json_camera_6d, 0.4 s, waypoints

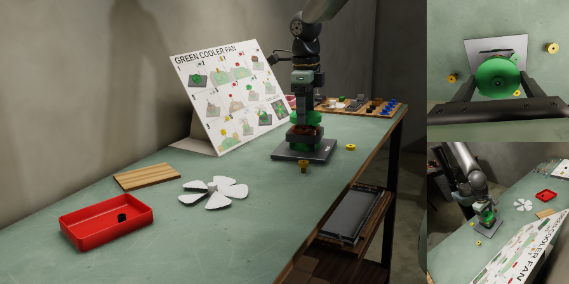R 239 -70 1079, 7 94 32, 43 -32 84, 81. Base. Camera 404, -7 -94 -33
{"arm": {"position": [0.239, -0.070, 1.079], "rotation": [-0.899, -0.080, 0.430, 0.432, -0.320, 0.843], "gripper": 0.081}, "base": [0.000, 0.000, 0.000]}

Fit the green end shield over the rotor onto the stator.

{"arm": {"position": [0.240, -0.062, 1.082], "rotation": [-0.899, -0.082, 0.429, 0.432, -0.321, 0.843], "gripper": 0.071}, "base": [0.000, 0.000, 0.000]}
